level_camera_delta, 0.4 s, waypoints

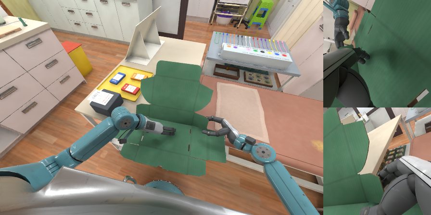R 206 505 259, -93 31 21, 26 13 96, 52, tips 15 14 124, 21 81 126, 4 80 125. L -23 555 260, 9 93 36, -98 3 18, 96, tips 15 37 105, 22 -130 107, 4 -130 108. Base. Head 12 54. Camera 552, 0 81 59, 100 0 0

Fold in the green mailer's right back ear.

R449479469498503493499t500500500i500498500m500500500 L497511498477499508500t507498501i504512507m500500500 B500500500
